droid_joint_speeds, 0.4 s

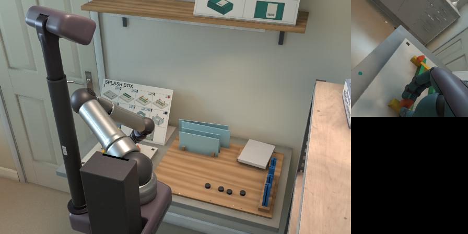R joints -60 69 -53 104 -72 -73 41, 452 255 74, 5 -1 -100, 1 100 -1, 14, tips 15 33 124, 24 61 125, 6 62 125, -10 43 56, -22 42 51. Torso joints 787. Base. Camera -816 -474 1202, 80 30 -53, 35 -94 -1

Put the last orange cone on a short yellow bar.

[0.00, 0.02, 0.02, 0.00, 0.02, 0.01, -0.01, 1.00, 0.000, 0.000, 0.000, 0.000, 0.000, 0.000, 0.000, 0.000, 0.000, 0.000, 0.000, 0.000, 0.000, 0.000, 0.000, 0.000, 0.000, 0.000, 0.000]
